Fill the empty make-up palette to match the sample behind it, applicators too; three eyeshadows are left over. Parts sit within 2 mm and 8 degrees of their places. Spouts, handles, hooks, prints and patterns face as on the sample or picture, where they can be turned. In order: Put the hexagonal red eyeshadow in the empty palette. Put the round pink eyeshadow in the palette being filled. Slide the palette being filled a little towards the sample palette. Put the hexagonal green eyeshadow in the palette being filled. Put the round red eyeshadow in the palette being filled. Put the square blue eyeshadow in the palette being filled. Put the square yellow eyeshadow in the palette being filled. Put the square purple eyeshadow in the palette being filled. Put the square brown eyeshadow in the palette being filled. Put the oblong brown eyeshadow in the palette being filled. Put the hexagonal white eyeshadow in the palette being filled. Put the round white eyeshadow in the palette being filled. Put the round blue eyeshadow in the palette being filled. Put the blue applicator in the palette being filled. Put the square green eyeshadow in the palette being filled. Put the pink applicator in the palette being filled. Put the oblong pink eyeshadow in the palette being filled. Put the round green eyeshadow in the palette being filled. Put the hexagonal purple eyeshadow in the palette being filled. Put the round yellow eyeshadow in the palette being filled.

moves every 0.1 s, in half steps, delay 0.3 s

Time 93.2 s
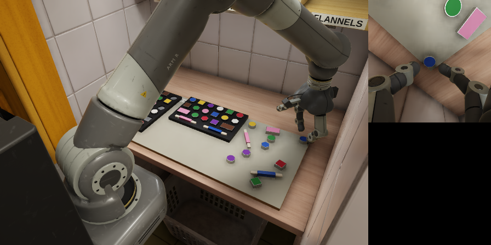C539 R591651418505600503480498598033t500471676i530623659m500527678r470624657e509531384

R499526501
R500528500
R500522500t500505500i500502498m500495500
R499512499t500506500
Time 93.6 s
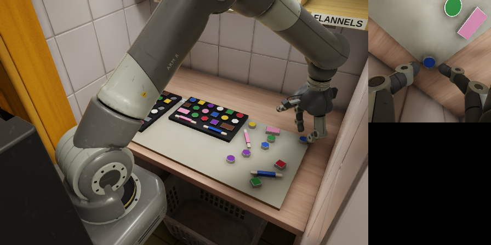C539 R591653418505600503480498598033t500471676i530623659m500527678r470624657e510532385

R500506500m500495500
Rt500506500m500495500
Rt500506500m500494500
Rt500503499m500497499r500500501
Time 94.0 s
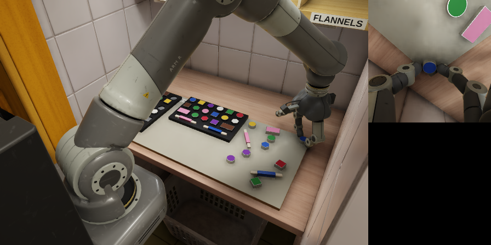C539 R591656417505600503480498598025t500474676i530622659m500522678r470624657e511534385

R500502503t500503498i500500499m500496498r500495504
R500490503i500498501r500493506
R497474503i500498501r500495504
R489466503i500501499
R476466505
